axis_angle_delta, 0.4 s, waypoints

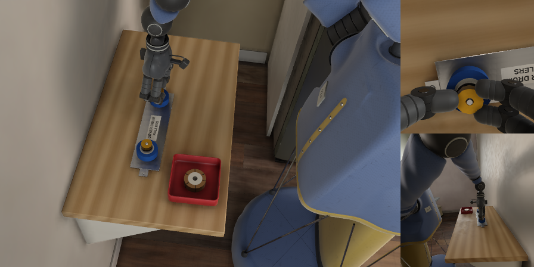R 606 -68 50, 0 0 -100, 20 98 0, 16, tips 0 -20 158, 15 17 159, -15 18 160. Base. Camera 436 722 968, 3 -59 -81, -99 -13 6

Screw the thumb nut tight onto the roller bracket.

position: 0.1 0.1 0.0; rotation: 0.01 0.01 -1.00 27.7; gripper: 0.0; thumb: 0.0 1.8 -1.0; index: 0.0 -1.3 -0.6; middle: 0.0 -1.5 -0.8
base: 0.0 0.0 0.0
